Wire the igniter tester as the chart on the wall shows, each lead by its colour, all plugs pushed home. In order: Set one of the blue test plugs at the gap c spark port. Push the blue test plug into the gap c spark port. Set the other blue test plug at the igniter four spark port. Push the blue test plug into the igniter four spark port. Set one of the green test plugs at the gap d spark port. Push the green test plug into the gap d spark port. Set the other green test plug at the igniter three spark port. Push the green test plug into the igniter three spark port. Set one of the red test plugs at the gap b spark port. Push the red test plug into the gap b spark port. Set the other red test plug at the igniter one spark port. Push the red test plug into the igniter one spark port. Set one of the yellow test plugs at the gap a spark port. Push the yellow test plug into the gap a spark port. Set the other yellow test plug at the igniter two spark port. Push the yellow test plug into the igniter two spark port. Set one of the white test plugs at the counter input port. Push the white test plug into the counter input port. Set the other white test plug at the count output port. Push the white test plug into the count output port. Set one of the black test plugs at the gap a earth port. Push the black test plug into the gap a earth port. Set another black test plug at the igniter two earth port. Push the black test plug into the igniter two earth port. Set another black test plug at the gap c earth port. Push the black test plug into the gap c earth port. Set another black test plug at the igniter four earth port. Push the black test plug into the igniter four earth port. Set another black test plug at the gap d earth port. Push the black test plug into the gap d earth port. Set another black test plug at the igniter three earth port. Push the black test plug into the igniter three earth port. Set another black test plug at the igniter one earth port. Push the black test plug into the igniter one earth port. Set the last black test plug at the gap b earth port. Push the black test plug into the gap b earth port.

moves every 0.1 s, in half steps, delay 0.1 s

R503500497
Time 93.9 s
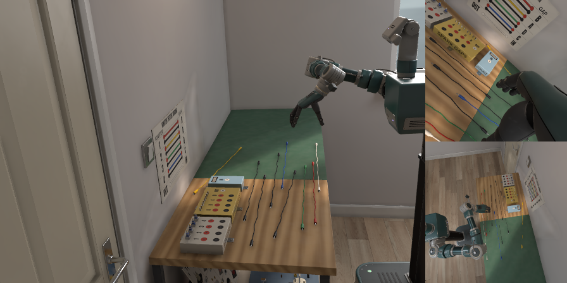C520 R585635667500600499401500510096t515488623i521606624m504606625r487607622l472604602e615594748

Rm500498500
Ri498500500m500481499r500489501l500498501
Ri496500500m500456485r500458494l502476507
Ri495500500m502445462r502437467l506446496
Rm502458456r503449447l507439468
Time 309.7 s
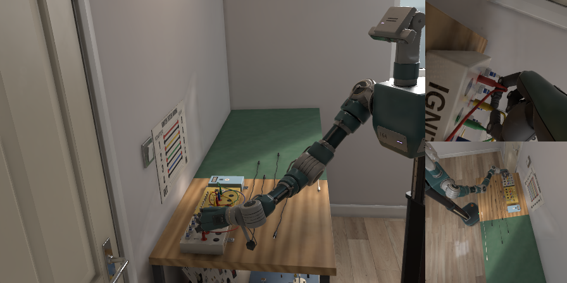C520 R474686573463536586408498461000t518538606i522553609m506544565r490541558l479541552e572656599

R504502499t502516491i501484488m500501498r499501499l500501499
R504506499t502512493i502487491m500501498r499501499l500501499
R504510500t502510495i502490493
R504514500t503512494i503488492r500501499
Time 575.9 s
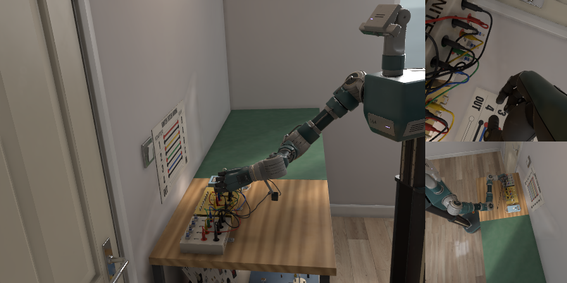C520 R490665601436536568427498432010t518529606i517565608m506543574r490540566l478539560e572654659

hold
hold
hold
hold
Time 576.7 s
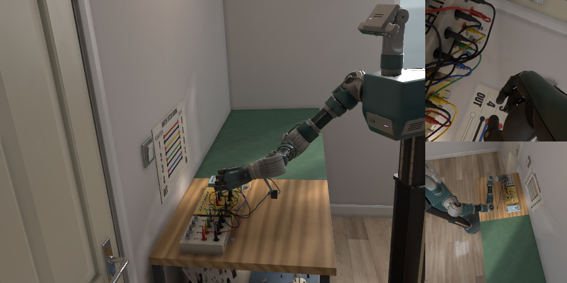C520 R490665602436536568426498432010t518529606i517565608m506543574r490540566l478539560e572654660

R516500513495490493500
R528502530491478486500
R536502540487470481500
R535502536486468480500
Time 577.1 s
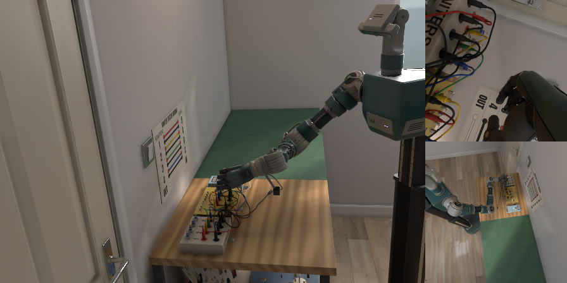C520 R494666606431545557436500423010t518529606i517565608m506543574r490540566l478539560e574655672

R532502529486468480500
R529502526488468479500
R529502526490470478500
R528502528492470478500
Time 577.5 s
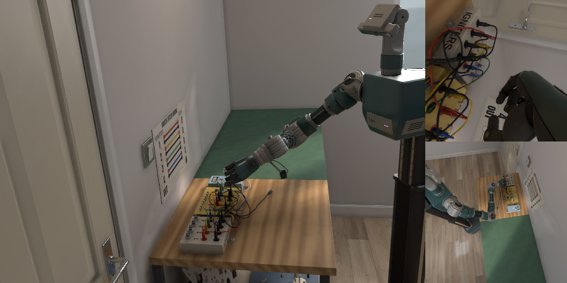C520 R500667612428560536455501411010t518529606i517565608m506543574r490540566l478539560e577652689

R527504526492468478500
R524504525492468478500
R524504523493468475500
R524504523493468475500
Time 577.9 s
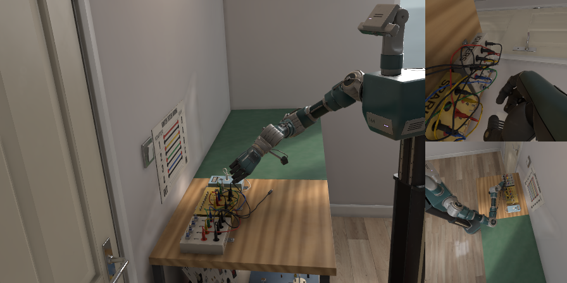C520 R504669616432571519474501403010t518529606i517565608m506543574r490540566l478539560e578643703

R524506523495468476500
R524506523499470475500
R523504521501470474500
R522506519501468474500
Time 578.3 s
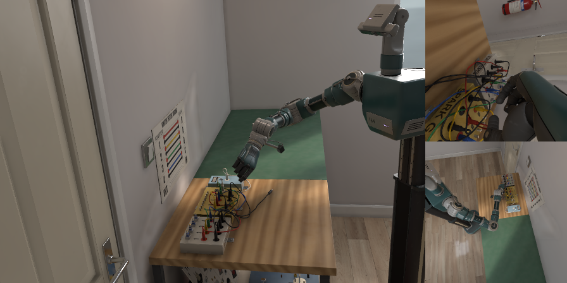C520 R509670620443582503497502400010t518529606i517565608m506543574r490540566l478539560e579634711

R524508519501468474500
R524508519502468476500
R524508519504468475500
R524506519506468476500
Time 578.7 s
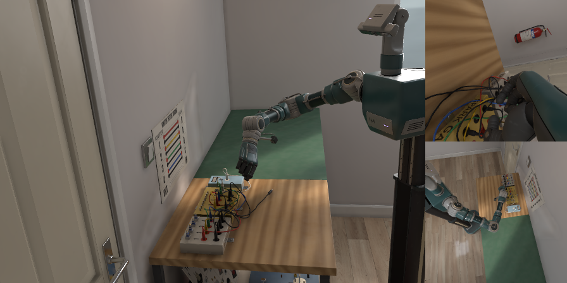C520 R515673625461592492523501403010t518529606i517565608m506543574r490540566l478539560e578631713

R524508519508468476500
R524510519509468478500
R522510519511468477500
R524510519511468477500
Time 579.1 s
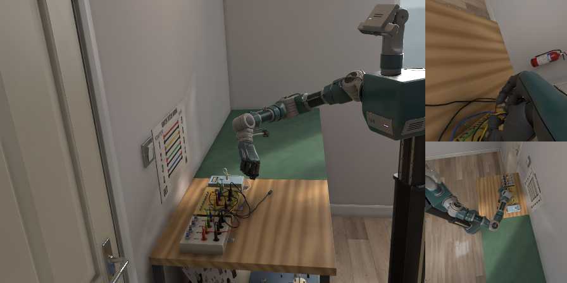C520 R519674628476597490542501409010t518529606i517565608m506543574r490540566l478539560e575631709

R522510519513468478500
R524514519516468481500
R525514521517470483500
R525516521517470483500
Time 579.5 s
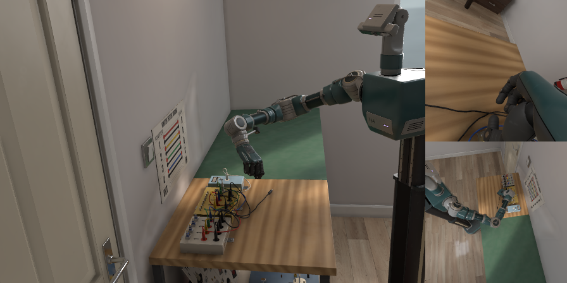C520 R524677633493600496562501421010t518529606i517565608m506543574r490540566l478539560e570631703

R525516521516468481500
R524518519519468482500
R525520521520470484500
R525522523521470488500
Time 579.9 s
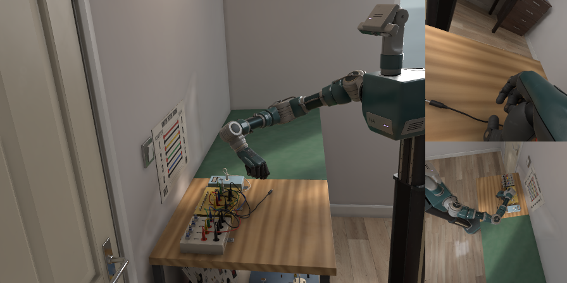C520 R530682638507599510580501440010t518529606i517565608m506543574r490540566l478539560e567631696

R525524523521468488500e483494472
R527528522521468488500e479484474
R527532522522470490500e481482477
R524530519518474491500e486488480
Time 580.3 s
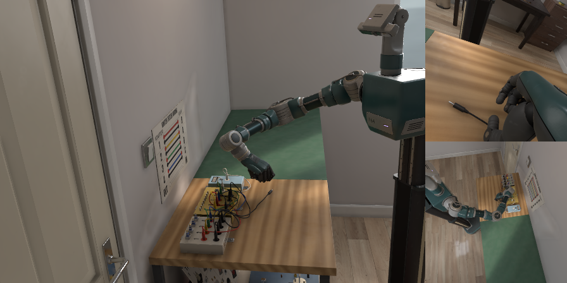C520 R534687643511596525590501457010t518529606i517565608m506543574r490540566l478539560e563629692

R515518511511484494500e492496484
hold
R504500500
hold
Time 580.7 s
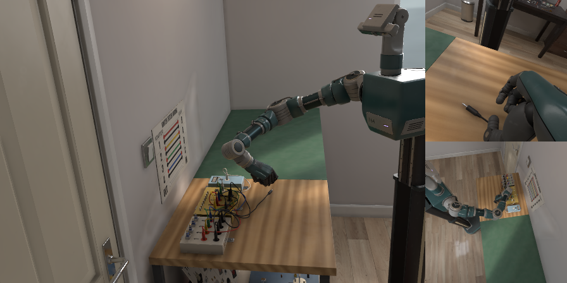C520 R537690646512594532594500466010t518529606i517565608m506543574r490540566l478539560e562628690

R504502500500502500500
R510514509501510502500
R515530518501518502500
R518542525500522500500
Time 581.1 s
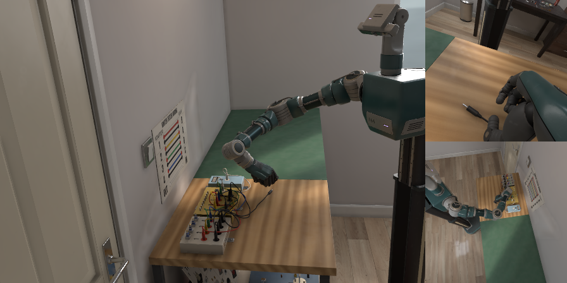C520 R538693648513594532592501460010t518529606i517565608m506543574r490540566l478539560e564630693

R517544523500526500500
R516542520500522500500
R514538514500516500500
R510534509
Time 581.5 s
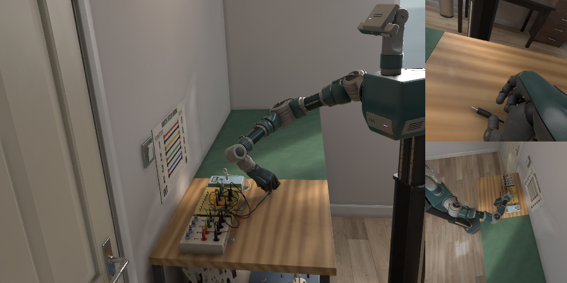C520 R541702652518594529584500446010t518529606i517565608m506543574r490540566l478539560e568633697

R507528506501504502500
R505522502
R503514501
R502506499
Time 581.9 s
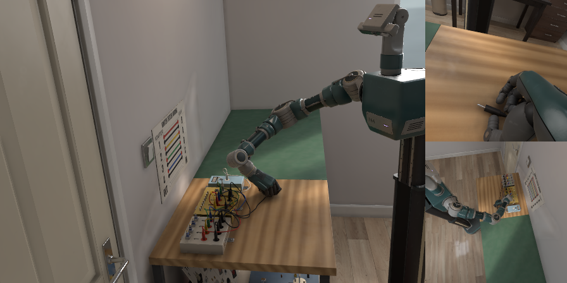C520 R542707653518594529583501445010t518529606i517565608m506543574r490540566l478539560e569635697

hold
Rt500501500
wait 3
R504502499t499502500i500497500
Rt500504500i501495500
R502500499t500504500
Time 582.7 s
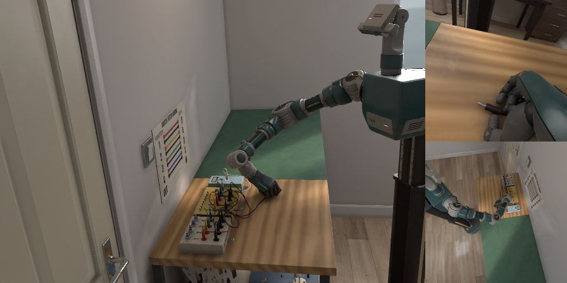C520 R542707653518594529583501445008t518530606i518564608m506543574r490540566l478539560e569635697

Ri501495500
Rt499502500i500495500
Ri500495500
R504502499t499502500i500495500
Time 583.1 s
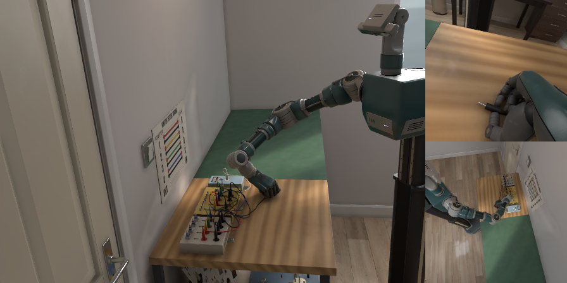C520 R542707653518594529583501445001t518534606i518558608m506543574r490540566l478539560e569635697

Rt500499500i500499500
Rt500502498i500498498m500500498r500500499l500500499
R503500501t501505497i501496497m500500497r500500497l501500497
Rm500500497
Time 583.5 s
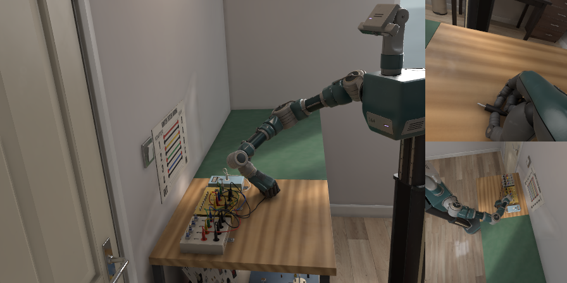C520 R542708653518594529583501445000t518535605i519556607m506543573r490540565l479539559e569635697

Rt501505498i501495498m500500497r500500497l501501497
Rt500503499i500496499m500500497r500500497l501501497
Rt500501500i500498500m500500497
Rm500500497r500501497l500500498
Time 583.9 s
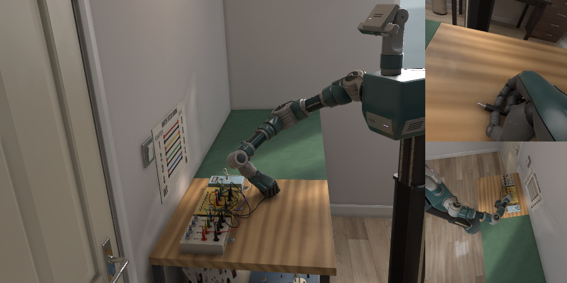C520 R542707653518594529583501445000t518535605i519556607m506543569r490540561l479540555e569635697

Rt500502500l500501499
R504492499t500503499i501497498m500501498
R503480497r499501499l500501499
R500466496i500496498
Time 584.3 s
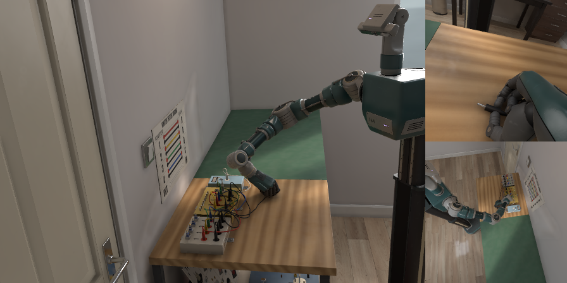C520 R542706653518594529583501445000t518535606i519556607m506544566r490541559l479541554e569634698

R500458494496504501500t500504499i500496499m500500499
R499450492492516507500
R498444490486526514500
R499444485482530515500
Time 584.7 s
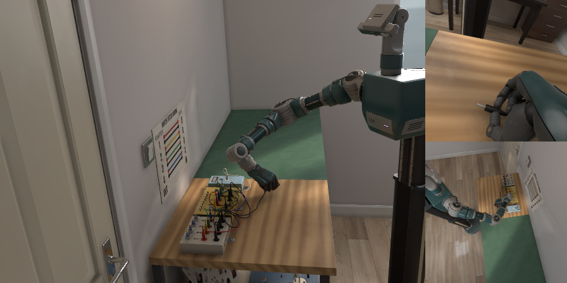C520 R541696651516596522578502437000t517535606i519555608m506544565r490542559l479541553e571630704

R497450482482532515500t501504498
R495458476482532515500r500501499l500500499
R493462475482532515500
R493466475484532519500
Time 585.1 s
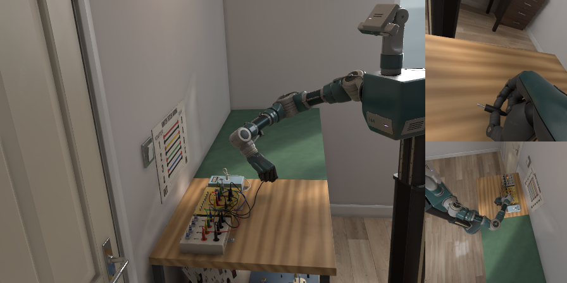C520 R539687647508599507561501421000t518535606i519555608m506544565r490542558l478541552e576626713

R495468474486532520500i501496497
R496472472489532521500
R493474470489532521500i501496498e522476530
R493478469489532523500
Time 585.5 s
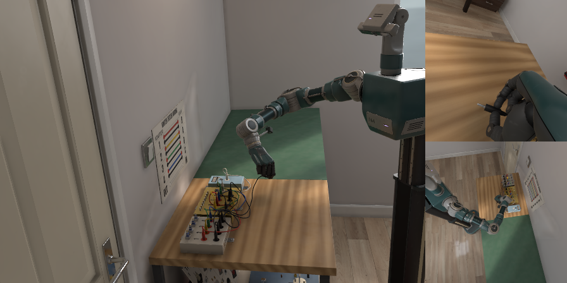C520 R537682642495600499544501410000t518535606i519555608m506544565r490542558l478541552e582622720

R493480469489532523500
R493484469493532522500
R491484469496532523500m500500499
R490486467496532525500
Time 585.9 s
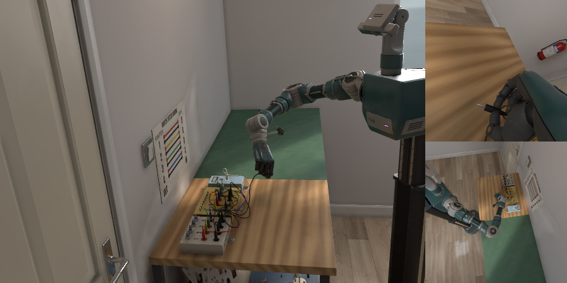C520 R534678635479598497522501402000t518535606i519555608m506544565r490542558l478541552e585619724

R491486469496532525500
R491488469498532524500m500500501
R489490470498532524500
R486490469501532525500
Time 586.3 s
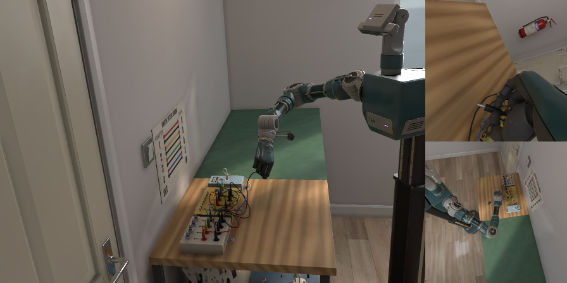C520 R530675629460592503496501400000t518535606i519555608m506544565r490542558l478541552e585621723

R484490470503532525500
R482492470505532526500
R481492471505534526500
R479492474507534525500
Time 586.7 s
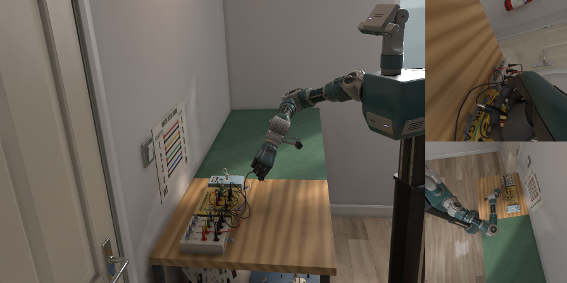C520 R526674624448584514476502403000t518535606i519555608m506544565r490542558l478541552e581630717

R476492475507532525500t501505498i501495497m500500499
R473494478509532524500m500501498r500500499
R471496481512532521500t501506497i501494496l500501499
R470498481514532520500t501507497i501493496r500501498
